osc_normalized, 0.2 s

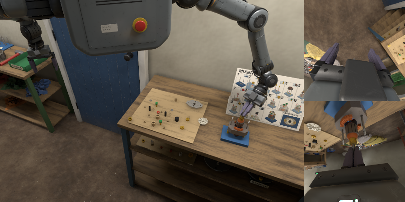R -58 -586 192, -31 64 -71, -90 -44 0, 7. L 318 388 385, 0 0 -100, 0 -100 0, 94. Base. Camera -754 51 995, 74 -16 -66, -22 -98 -1

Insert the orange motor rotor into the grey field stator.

[0.001, 0.001, -0.048, 0.000, 0.000, 0.000, 1.00, 0.000, 0.000, 0.000, 0.000, 0.000, 0.000, -1.00, 0.000, 0.000, 0.000]
